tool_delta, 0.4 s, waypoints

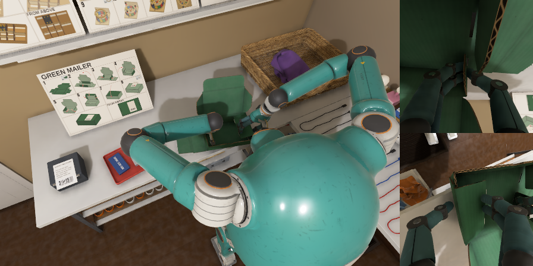R 237 878 615, -31 95 3, -94 -31 -14, 51, tips 0 -33 145, 12 34 146, -12 38 146. L 37 900 632, -11 88 47, -97 0 -23, 0, tips 0 6 144, 12 -9 146, -12 -7 145. Base. Camera 936, 1 83 56, 100 -2 0

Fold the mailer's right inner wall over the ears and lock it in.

R499499502500500500499t500500501i500498500m500500500 L501499504500502500500t500479488i500525485m500516493 B500500499
